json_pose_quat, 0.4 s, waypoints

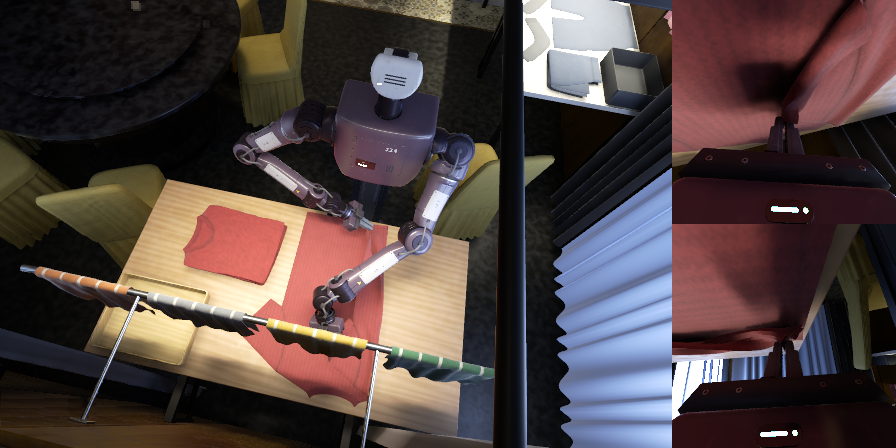R 148 27 847, -1 78 -63, -100 -1 0, 5. L 644 -24 840, 58 27 -77, -1 95 32, 3. Base. Camera 881 -11 2265, -45 -6 -89, -22 98 4
{"right": {"position": [0.148, 0.027, 0.847], "rotation": [0.305, -0.642, 0.634, 0.306], "gripper": 0.005}, "left": {"position": [0.644, -0.024, 0.840], "rotation": [0.299, 0.043, 0.941, 0.155], "gripper": 0.003}, "base": [0.000, 0.000, 0.000]}

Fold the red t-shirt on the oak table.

{"right": {"position": [0.148, 0.017, 0.837], "rotation": [0.305, -0.641, 0.634, 0.306], "gripper": 0.006}, "left": {"position": [0.644, -0.030, 0.830], "rotation": [0.297, 0.048, 0.938, 0.170], "gripper": 0.005}}
